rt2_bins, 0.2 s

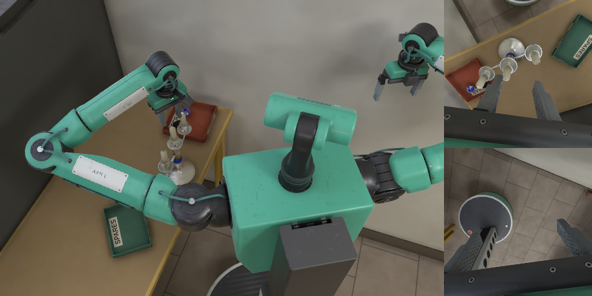R 353 -415 1231, 0 0 -100, 0 -100 0, 110. L 419 273 1190, 1 0 -100, -44 90 0, 45. Base. Camera -460 257 2207, 58 -9 -81, -17 -98 -1

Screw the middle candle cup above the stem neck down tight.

0 128 128 128 128 128 128 0 124 128 130 128 128 128 151 128 128 128
